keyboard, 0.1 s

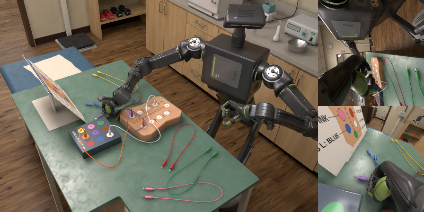R -281 1090 1275, -29 95 -15, -44 1 90, 0, tips 19 37 105, 20 47 106, 6 43 69, -10 40 61, -21 40 55. L 289 901 1035, -73 68 4, -5 1 -100, 12, tips 18 -28 106, 18 -66 107, 7 -44 74, -10 -41 66, -21 -39 60. Base. Camera 1989, 1 62 78, 100 -1 0

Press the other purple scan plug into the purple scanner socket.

R> r7 thumb 0 -3 2 index -1 2 2 middle 0 0 -1 little 0 1 -1
